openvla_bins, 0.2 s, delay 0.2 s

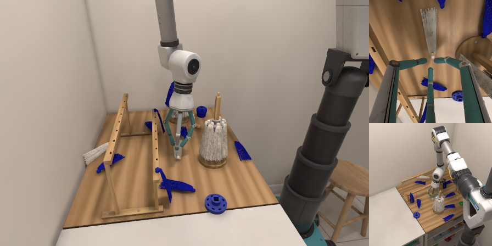R -26 80 768, -10 90 42, 84 30 -45, 22, tips 0 -17 200, 15 9 200, -15 9 199. Base. Camera 518, 1 -87 -49

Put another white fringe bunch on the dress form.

127 134 129 139 128 123 31 128 128 128 128 128 128 128 128 128 128 128 128
